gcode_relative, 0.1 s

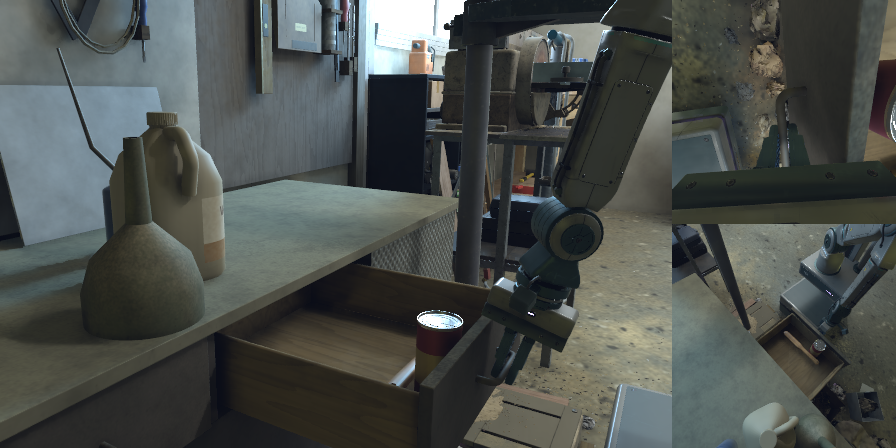R 372 270 53, 27 1 -96, 96 1 27, 10. Camera 210 1006 434, 50 -83 -23, -86 -52 1

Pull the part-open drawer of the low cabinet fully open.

G91 G1 X-0.2 Y0.2 Z0.0 A0.0 B0.0 C0.0 S0.3
